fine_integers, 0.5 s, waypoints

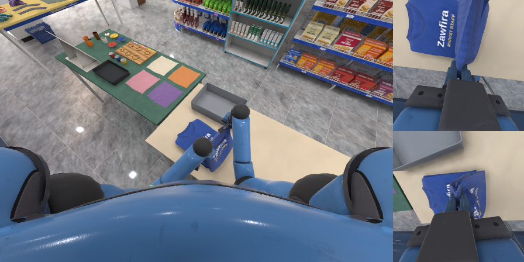R 491 -182 261, 24 2 -97, -60 -78 -17, 12. L 334 -53 261, 26 -14 -96, -61 -79 -5, 13. Base. Head 0 62. Camera 98 5 944, 47 0 -88, 0 -100 0
49092,-18226,26100,-28563,9866,-3380,1160,33447,-5256,26107,28920,-9956,4490,1300,0,0,0,18,10829

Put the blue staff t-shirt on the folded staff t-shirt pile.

58973,-7176,13434,-28840,9930,-396,624,43052,5338,13489,30212,-10467,441,760,-27,-45,-7,23,10826
